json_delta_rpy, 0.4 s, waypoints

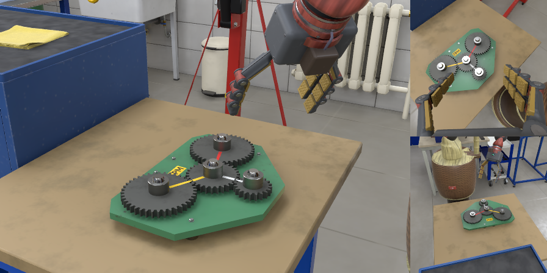R 340 273 214, 52 -28 -81, -49 -87 0, 106. Camera -48 838 480, 61 -66 -43, -73 -68 0

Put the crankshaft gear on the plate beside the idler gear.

{"done": true}
